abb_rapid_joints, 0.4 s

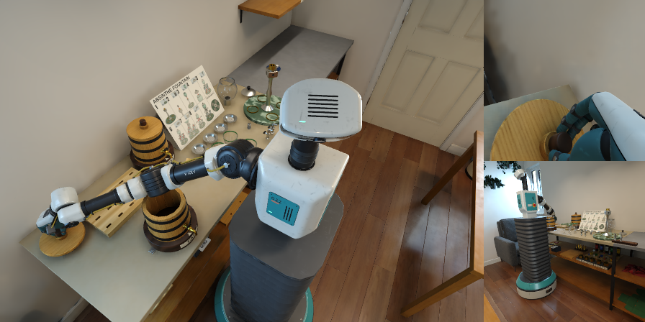R joints 23 53 49 30 -52 31, 404 -756 868, 0 0 -100, 56 -83 0, 19, tips 17 29 125, 20 64 125, 4 63 125, -10 40 66, -22 39 60. Torso joints 377. Base. Camera 487 97 1857, -59 -33 -74, -52 85 3
MoveAbsJ [23.3,52.8,48.5,29.8,-51.6,30.8], vmax, fine, tool0;
g_MoveTo 19.3;
Set_thumb [16.6,29.0,124.5];
Set_index [20.4,64.1,124.9];
Set_middle [3.9,62.5,125.2];
Set_ring [-9.6,40.4,66.2];
Set_little [-21.5,38.9,59.9];
Set_torso [377.1];
Set_base [0.0,0.0,0.0];

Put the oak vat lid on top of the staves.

MoveAbsJ [22.7,53.3,49.5,30.2,-52.2,31.3], vmax, fine, tool0;
g_MoveTo 4.6;
Set_thumb [18.2,51.2,116.8];
Set_index [19.8,49.4,119.5];
Set_middle [4.2,55.1,122.0];
Set_ring [-9.6,40.7,66.2];
Set_little [-20.5,38.9,59.9];
Set_base [0.0,0.1,0.0];
